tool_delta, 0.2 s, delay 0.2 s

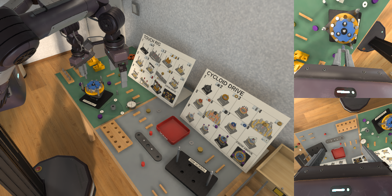R -109 469 629, 0 100 0, -45 0 89, 110. L -359 700 958, 1 100 0, -49 0 -87, 10. Base. Camera 869, 0 68 73, 100 0 0

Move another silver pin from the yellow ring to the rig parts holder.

R501501499500500500500 L421509509500500500490 B500500500
